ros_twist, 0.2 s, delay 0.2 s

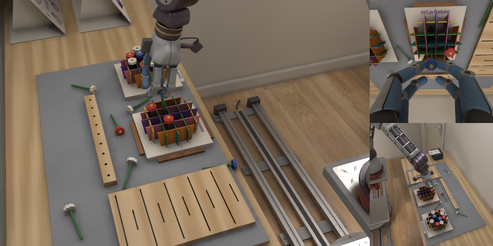R 689 -411 158, 24 0 -97, 0 100 0, 20, tips 18 -17 147, 18 19 147, -18 16 146, -18 -17 146. Base. Camera 862 333 777, -23 -68 -70, -95 32 0

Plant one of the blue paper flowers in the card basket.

twist: {linear: {x: 0.003, y: -0.007, z: -0.078}, angular: {x: 0.00, y: 0.00, z: 0.00}}
gripper: {position: 0.017}
thumb: {thumb_x: 0.000, thumb_y: 0.000, thumb_z: 0.000}
index: {index_x: 0.000, index_y: 0.000, index_z: 0.000}
middle: {middle_x: 0.000, middle_y: 0.000, middle_z: 0.000}
ring: {ring_x: 0.000, ring_y: 0.000, ring_z: 0.000}
cmd_vel: {linear: {x: 0.000, y: 0.000}, angular: {z: 0.00}}
